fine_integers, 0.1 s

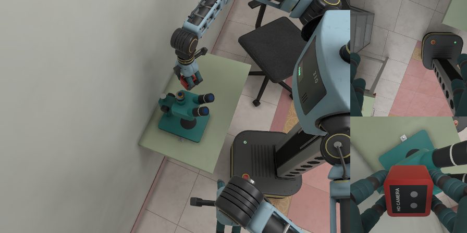R 497 -84 329, -1 -1 -100, -67 74 0, 44, tips 19 -30 130, 19 30 131, -19 30 131, -19 -30 131. L 353 390 446, 0 0 -100, 0 -100 0, 112, tips 19 66 131, 19 -66 131, -19 -66 131, -19 66 131. Base. Camera 421 436 1124, 13 -41 -90, -99 -10 -10
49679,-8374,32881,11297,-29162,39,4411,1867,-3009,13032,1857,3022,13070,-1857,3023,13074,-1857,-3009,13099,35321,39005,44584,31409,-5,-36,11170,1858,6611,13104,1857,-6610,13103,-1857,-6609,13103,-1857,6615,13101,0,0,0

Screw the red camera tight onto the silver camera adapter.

52498,-4854,35125,16356,-26768,-16,2913,1868,-1608,12733,1857,716,12374,-1857,713,12465,-1857,-611,12401,35314,39011,44586,31406,-3,-19,11170,1858,6611,13104,1857,-6610,13103,-1857,-6609,13103,-1857,6615,13101,-5,4,1
